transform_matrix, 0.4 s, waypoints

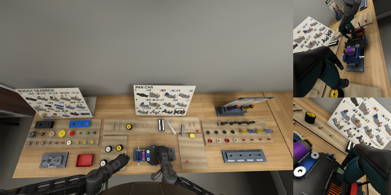R 129 -96 46, 2 0 -100, 100 2 2, 7, tips 15 31 124, 15 61 126, 7 44 69, -10 40 61. L 80 144 111, 0 1 -100, -58 81 1, 17, tips 15 -24 124, 15 -70 125, 6 -43 74, -10 -40 66. Base. Head 0 69. Camera 216 0 886, 36 0 -93, 0 -100 0
right matrix: -0.017 1.000 0.024 0.129 1.000 0.017 0.004 -0.096 0.004 0.024 -1.000 0.046; gripper: 0.007; thumb: 0.015 0.031 0.124; index: 0.015 0.061 0.126; middle: 0.007 0.044 0.069; ring: -0.010 0.040 0.061
left matrix: -0.815 -0.579 -0.001 0.080 -0.579 0.815 0.006 0.144 -0.002 0.005 -1.000 0.111; gripper: 0.017; thumb: 0.015 -0.024 0.124; index: 0.015 -0.070 0.125; middle: 0.006 -0.043 0.074; ring: -0.010 -0.040 0.066
base: 0.000 0.000 0.000
head: -0.002 1.201

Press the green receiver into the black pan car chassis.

right matrix: -0.017 1.000 0.024 0.129 1.000 0.017 0.005 -0.096 0.004 0.024 -1.000 0.049; gripper: 0.000; thumb: 0.016 0.041 0.122; index: 0.017 0.051 0.123; middle: 0.007 0.044 0.065; ring: -0.010 0.041 0.057
left matrix: -0.814 -0.581 -0.001 0.080 -0.581 0.814 0.007 0.145 -0.003 0.007 -1.000 0.111; gripper: 0.018; index: 0.015 -0.069 0.125; ring: -0.010 -0.041 0.065
head: -0.005 1.201
